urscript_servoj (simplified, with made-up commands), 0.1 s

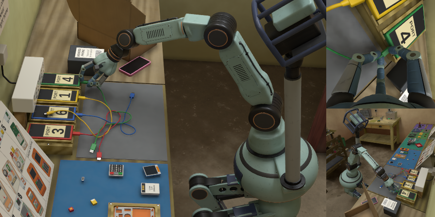R joints 19 17 86 27 33 24, 657 -154 42, 58 1 -82, 41 -86 29, 14, tips 0 -8 146, 25 15 146, -7 4 147. Torso joints 20. Base. Camera 556 1529 1227, -9 -79 -61, -99 5 9
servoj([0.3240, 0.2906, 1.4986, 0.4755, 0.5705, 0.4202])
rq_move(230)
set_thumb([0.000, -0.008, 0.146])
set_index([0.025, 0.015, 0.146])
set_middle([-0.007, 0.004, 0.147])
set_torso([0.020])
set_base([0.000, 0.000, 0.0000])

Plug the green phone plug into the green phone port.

servoj([0.3232, 0.2966, 1.4849, 0.4617, 0.5846, 0.4349])
rq_move(255)
set_thumb([0.000, -0.002, 0.143])
set_index([0.018, 0.010, 0.143])
set_middle([0.002, -0.001, 0.142])
set_base([0.000, 0.000, -0.0001])
